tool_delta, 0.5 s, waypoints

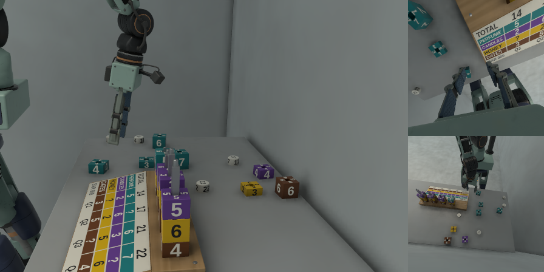R -213 262 929, -18 98 1, -2 1 -100, 58. Base. Camera 1197, 1 27 96, 100 -4 0

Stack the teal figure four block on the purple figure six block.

R443437564501489509500 B500500500
